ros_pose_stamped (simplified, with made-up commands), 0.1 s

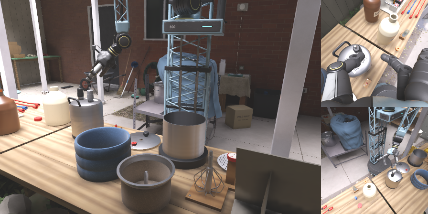R 463 -446 314, 23 -65 -73, -93 -36 3, 44, tips 0 -40 176, 30 124 158, 0 28 176, -30 124 158. Camera 1492 297 507, -91 -29 -29, -31 95 1
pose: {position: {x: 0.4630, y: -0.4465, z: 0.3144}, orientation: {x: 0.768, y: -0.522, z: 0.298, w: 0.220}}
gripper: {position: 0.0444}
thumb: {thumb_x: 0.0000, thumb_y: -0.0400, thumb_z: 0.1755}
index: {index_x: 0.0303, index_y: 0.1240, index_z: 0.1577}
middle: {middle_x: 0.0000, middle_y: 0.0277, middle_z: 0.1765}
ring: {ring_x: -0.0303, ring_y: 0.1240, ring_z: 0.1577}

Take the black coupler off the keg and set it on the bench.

pose: {position: {x: 0.4990, y: -0.4263, z: 0.3048}, orientation: {x: 0.797, y: -0.501, z: 0.283, w: 0.183}}
gripper: {position: 0.0467}
thumb: {thumb_x: 0.0000, thumb_y: -0.0380, thumb_z: 0.1755}
index: {index_x: 0.0303, index_y: 0.1240, index_z: 0.1566}
middle: {middle_x: 0.0000, middle_y: 0.0307, middle_z: 0.1775}
ring: {ring_x: -0.0303, ring_y: 0.1240, ring_z: 0.1566}
